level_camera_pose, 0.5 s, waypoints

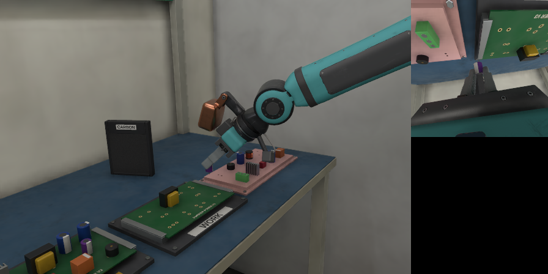R -3 310 839, -66 70 28, -38 0 -92, 17. Camera 391, -1 28 96, 100 4 0
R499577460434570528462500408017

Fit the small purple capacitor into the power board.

R495578451450570552428500431011
